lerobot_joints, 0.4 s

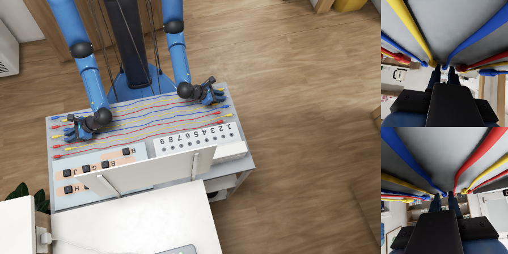R joints -7 9 76 -54 -94 -82, 482 -346 20, -1 -82 -58, 100 0 -1, 21. L joints -3 0 87 -55 -91 -86, 431 379 19, -1 82 -57, -100 0 0, 21. Torso joints 720. Base. Camera 1074 27 1248, -39 12 -91, 24 97 3
{"right_j1.pos": -7.3, "right_j2.pos": 8.9, "right_j3.pos": 76.5, "right_j4.pos": -54.2, "right_j5.pos": -93.6, "right_j6.pos": -82.3, "right_grip.pos": 22, "left_j1.pos": -3.2, "left_j2.pos": 0.1, "left_j3.pos": 86.9, "left_j4.pos": -54.9, "left_j5.pos": -91.2, "left_j6.pos": -85.6, "left_grip.pos": 22, "t1.pos": 719.9, "forward.pos": 0.0, "left.pos": 0.0, "turn_left.pos": 0.0}

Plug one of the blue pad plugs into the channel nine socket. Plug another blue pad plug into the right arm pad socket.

{"right_j1.pos": -7.2, "right_j2.pos": 9.0, "right_j3.pos": 75.8, "right_j4.pos": -54.2, "right_j5.pos": -93.0, "right_j6.pos": -82.0, "right_grip.pos": 0, "left_j1.pos": -3.1, "left_j2.pos": 0.3, "left_j3.pos": 86.1, "left_j4.pos": -54.9, "left_j5.pos": -90.7, "left_j6.pos": -85.3, "left_grip.pos": 0, "t1.pos": 719.6, "forward.pos": -0.1, "left.pos": 0.1, "turn_left.pos": 0.0}
